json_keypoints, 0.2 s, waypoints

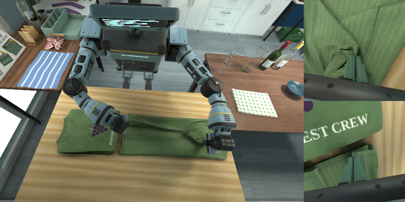R 479 -41 41, -42 1 -91, -91 0 42, 2. L 585 469 40, -25 -1 -97, 97 -1 -25, 2. Base. Camera 817 66 890, -52 6 -85, -2 100 9
{"right": {"points": [528.9, -42.4, 150.4, 488.8, -40.8, 36.7, 468.7, -40.8, 46.0]}, "left": {"points": [615.3, 470.4, 156.7, 596.0, 469.1, 37.7, 574.7, 469.3, 43.2]}, "base": [0.0, 0.0, 0.000]}

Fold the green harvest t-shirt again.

{"right": {"points": [537.9, -42.6, 148.4, 497.4, -41.0, 35.0, 478.2, -41.0, 43.8]}, "left": {"points": [618.4, 469.9, 155.7, 598.1, 468.7, 36.9, 578.5, 468.9, 42.0]}}
